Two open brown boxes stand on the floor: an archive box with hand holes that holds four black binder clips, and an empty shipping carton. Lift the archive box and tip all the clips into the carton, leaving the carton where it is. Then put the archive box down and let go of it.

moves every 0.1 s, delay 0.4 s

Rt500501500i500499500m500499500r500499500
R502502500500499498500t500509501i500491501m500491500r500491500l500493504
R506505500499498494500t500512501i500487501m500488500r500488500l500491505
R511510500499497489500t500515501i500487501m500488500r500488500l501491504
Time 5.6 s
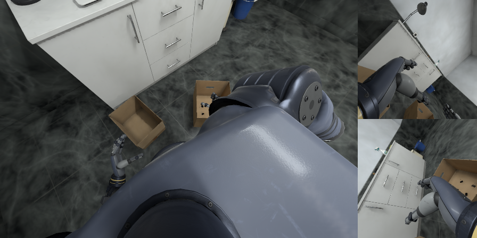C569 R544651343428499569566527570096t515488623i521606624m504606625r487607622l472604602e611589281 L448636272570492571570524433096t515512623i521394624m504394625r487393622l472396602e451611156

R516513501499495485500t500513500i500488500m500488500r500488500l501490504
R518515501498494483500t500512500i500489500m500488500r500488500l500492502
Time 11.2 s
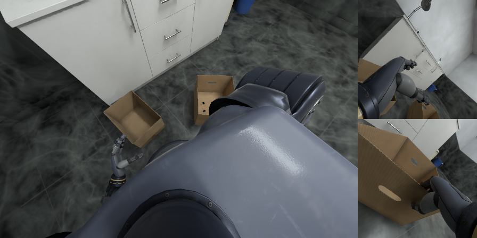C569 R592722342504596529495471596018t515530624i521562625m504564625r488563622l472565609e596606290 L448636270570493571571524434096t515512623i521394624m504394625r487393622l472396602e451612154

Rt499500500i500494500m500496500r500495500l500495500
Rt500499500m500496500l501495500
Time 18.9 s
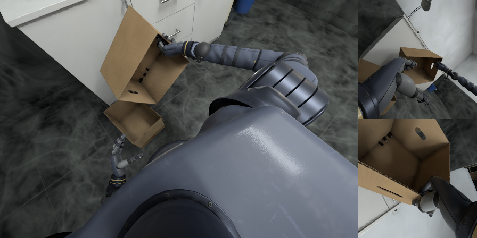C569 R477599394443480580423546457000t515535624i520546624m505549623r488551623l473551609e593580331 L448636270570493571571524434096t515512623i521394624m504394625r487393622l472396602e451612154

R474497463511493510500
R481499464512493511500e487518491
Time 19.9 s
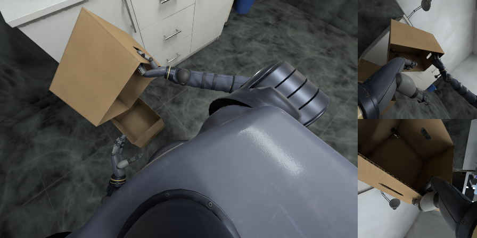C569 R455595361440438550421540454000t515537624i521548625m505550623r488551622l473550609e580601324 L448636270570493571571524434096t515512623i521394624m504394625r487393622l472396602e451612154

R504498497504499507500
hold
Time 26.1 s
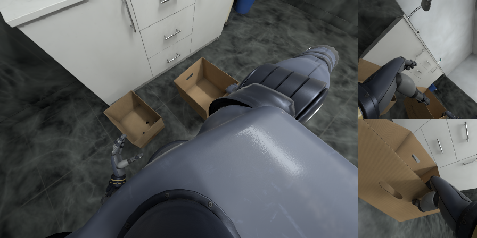C569 R592690372517593531431488571000t516537624i522549625m507549623r487549621l474551609e603571325 L448636270570493571571524434096t515512623i521394624m504394625r487393622l472396602e451612154

R507536471503514506500
R503531479504511504500
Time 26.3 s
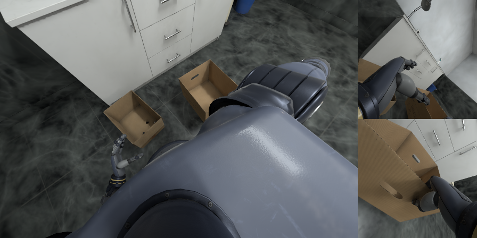C569 R596698365514594530441484579000t516537624i522549625m507549623r487549621l475551609e604578320 L448636270570493571571524434096t515512623i521394624m504394625r487393622l472396602e451612154

R500525488503507503500
R500519493503504502500
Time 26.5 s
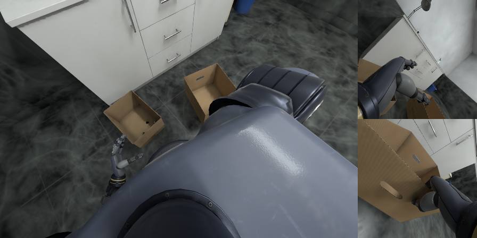C569 R599706357513595529453480586000t516537624i522549625m507549623r487549621l475551609e602587313 L448636270570493571571524434096t515512623i521394624m504394625r487393622l472396602e451612154

R500512497502502501500
R499507498
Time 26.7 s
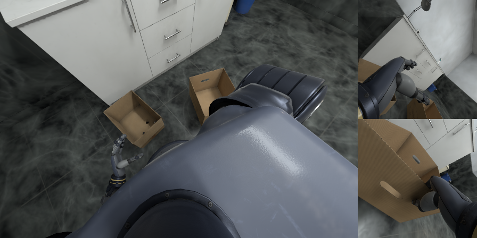C569 R601714351512595529464477590000t516536624i522549625m507549623r487548621l475550609e599596306 L448636270570493571571524434096t515512623i521394624m504394625r487393622l472396602e451612154

R499503499502500500500
hold
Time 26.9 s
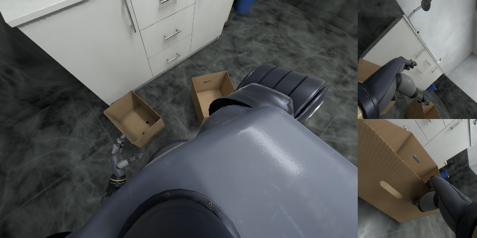C569 R602720348512595529469476592000t516536624i522549625m507549623r487548621l475550608e594604302 L448636270570493571571524434096t515512623i521394624m504394625r487393622l472396602e451612154

Rm498490493r501497499l501497498
hold
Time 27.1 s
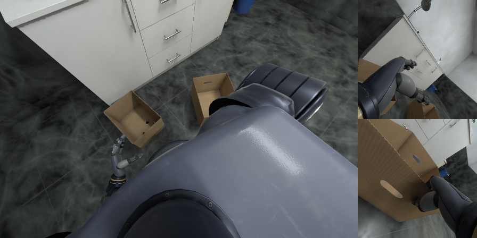C569 R602723347512595529471475592000t516537624i522549625m507549623r487548621l475550609e590608299 L448636270570493571571524434096t515512623i521394624m504394625r487393622l472396602e451612154

R499501500501500499500t502529487i497484493m498492495l501498499
Rt501511497i499495498m500497499r500499499l501499500
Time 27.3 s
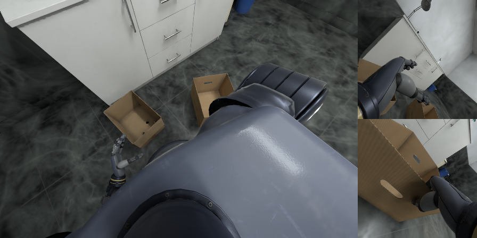C569 R602724347511595529471475592000t516537624i522549625m507549623r487548621l475550609e589609299 L448636270570493571571524434096t515512623i521394624m504394625r487393622l472396602e451612154

R499500500502500499500t500499500i500501500m502501500r500501500l500501500
R499499499t500498499i500502500m503502500r500502500l500502500
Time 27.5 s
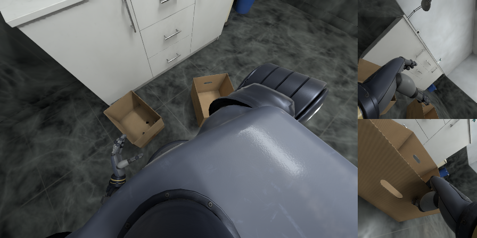C569 R602724347511595529471475592000t516537624i522549625m507549623r488549621l474550608e589609299 L448636270570493571571524434096t515512623i521394624m504394625r487393622l472396602e451612154

Rt500497500i500503501m502503500r500504500l499502500
R500497500t500497500i500504500m502504500r500504500l500503500
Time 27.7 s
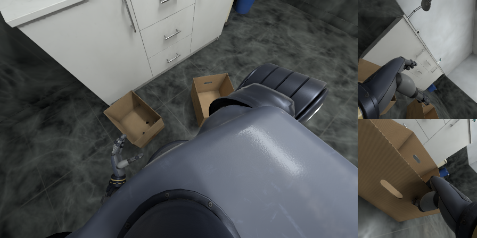C569 R602724347511595529471475592000t516536624i522549625m504549623r488549621l474550608e589609299 L448636270570492571571524434096t515512623i521394624m504394625r487393622l472396602e451612154

R501494500t500490500i499516500m501514501r499516501l499514501
R502486500t499484500i500522499m500522502r500518500l499519501
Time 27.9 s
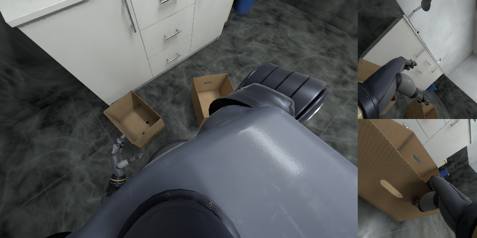C569 R602724347512595529471475592000t516535625i522550625m505550623r488549621l474551609e589609299 L448636270570492571571524434096t515512623i521394624m504394625r487393622l472396602e451612154

R501475501t499487500i499522499m499516502l499517501e526470513
R501462501499500500500t499493500i499512499m497511501r500511500l500511500e533455520
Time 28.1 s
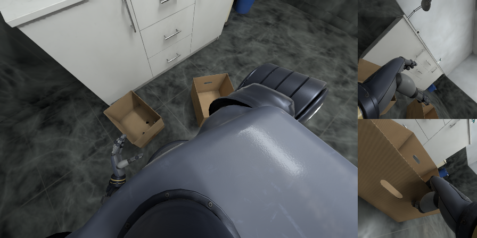C569 R601724347512595530471474592003t516533624i522552626m507551623r488551621l474552608e589609299 L448636270570493571571524434096t515512623i521394624m504394625r487393622l472396602e451612154

R500452500498501499500r500508500l500508499e533446524
R498447499497501499500m498503500e527441528
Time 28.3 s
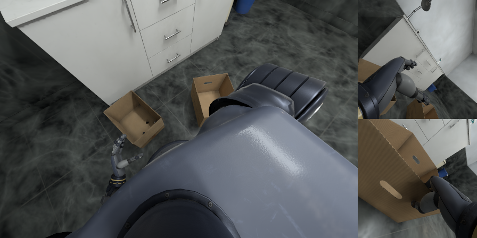C569 R602723347512594530471474592011t516530624i522556627m508556623r487557621l474557609e591607299 L448636270570492571571524434096t515512623i521394624m504394625r487393622l472396602e451612154

R496446498496500499500r500502500
R495449496496500500500
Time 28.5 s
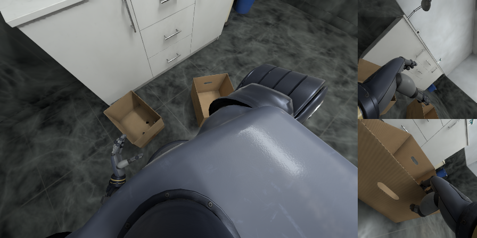C569 R602718347512594531471474592038t515519624i522573626m507571625r487569621l473571610e596601302 L448636270570493571571524434096t515512623i521394624m504394625r487393622l472396602e451612154

R494456495496501500500
R496474496
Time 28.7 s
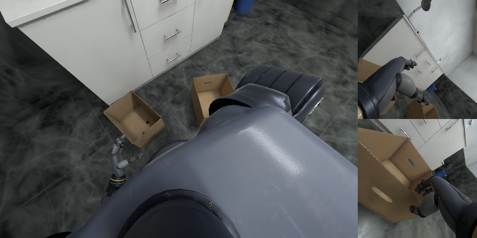C569 R602708347513595529472475593043t515517624i521577626m505575625r487574621l473576609e604590307 L448636270570492571571524434096t515512623i521394624m504394625r487393622l472396602e451612154

hold
hold
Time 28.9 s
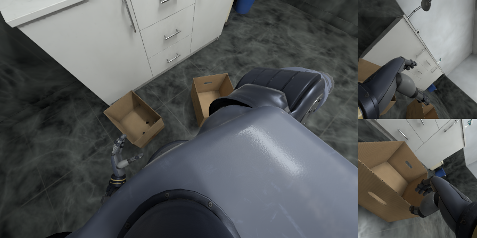C569 R601696346514595527472478593044t515517624i521577626m505576625r487576621l473578609e608577313 L448636270570492571571524434096t515512623i521394624m504394625r487393622l472396602e451612154

hold
hold
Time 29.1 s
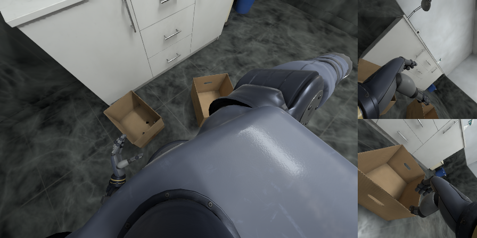C569 R600686345515596524472481594044t515517624i521577626m504576625r487577621l473579609e608567319 L448636270570492571571524434096t515512623i521394624m504394625r487393622l472396602e451612154

hold
hold
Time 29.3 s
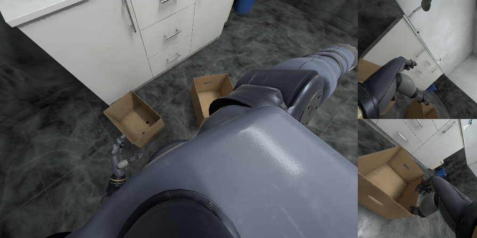C569 R600684345515596523472482594044t515517624i521577626m504576625r487577621l473579609e608565321 L448636270570492571571524434096t515512623i521394624m504394625r487393622l472396602e451612154

hold
hold
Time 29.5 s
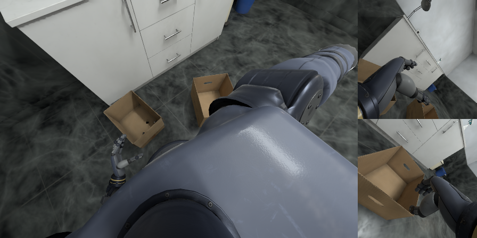C569 R600684345515596523472481594044t515517624i521577626m504576625r487577621l473579609e608565321 L448636270570493571571524434096t515512623i521394624m504394625r487393622l472396602e451612154

hold
hold
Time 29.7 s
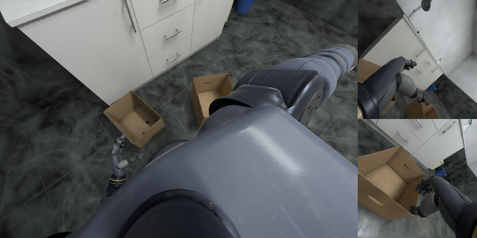C569 R600684345515596523472481594044t515517624i521577626m504576625r487577621l473579609e608565321 L448636270570493571571524434096t515512623i521394624m504394625r487393622l472396602e451612154

hold
hold
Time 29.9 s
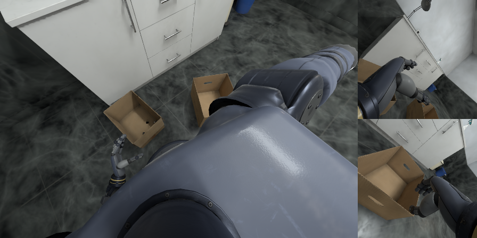C569 R600684345515596523472481594044t515517624i521577626m504576625r487577621l473579609e608565321 L448636270570493571571524434096t515512623i521394624m504394625r487393622l472396602e451612154

hold
hold
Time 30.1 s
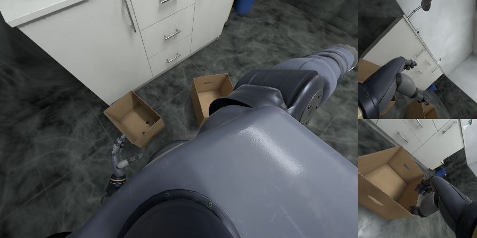C569 R600684345515596523472481594044t515517624i521577626m504576625r487577621l473579609e608565321 L448636270570493571571524434096t515512623i521394624m504394625r487393622l472396602e451612154

done
